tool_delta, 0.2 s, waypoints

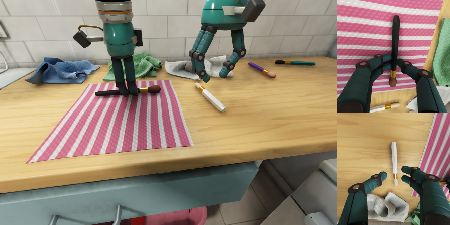R 105 113 320, 0 100 0, -97 0 -26, 31, tips 0 -23 144, 12 25 146, -12 25 146. L -98 156 335, -2 99 14, -14 -14 98, 10, tips 0 14 146, 12 -13 147, -12 -13 147. Base. Head -11 35. Camera 1060, 0 57 82, 100 0 0

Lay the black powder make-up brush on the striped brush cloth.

R499502510500500500486t500511497i500491498m500491498 L500500500500500500504t500501500i500497500m500497500 B500500500
